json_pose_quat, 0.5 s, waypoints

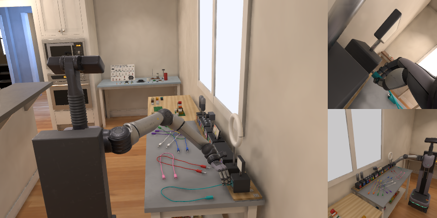R 90 -654 854, -43 -22 -88, -88 -10 46, 8, tips 14 29 104, 19 50 106, 3 49 105, -10 44 102. Base. Camera -1009 -316 1582, 96 -4 -29, -5 -100 -4
{"arm": {"position": [0.090, -0.654, 0.854], "rotation": [0.230, 0.736, -0.629, -0.095], "gripper": 0.008, "thumb": [0.014, 0.029, 0.104], "index": [0.019, 0.050, 0.106], "middle": [0.003, 0.049, 0.105], "ring": [-0.010, 0.044, 0.102]}, "base": [0.000, 0.000, 0.000]}

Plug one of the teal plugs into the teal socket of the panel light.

{"arm": {"position": [0.092, -0.670, 0.852], "rotation": [0.230, 0.737, -0.628, -0.093], "gripper": 0.000, "thumb": [0.017, 0.057, 0.091], "index": [0.017, 0.032, 0.099], "middle": [0.004, 0.041, 0.101], "ring": [-0.010, 0.041, 0.101]}}
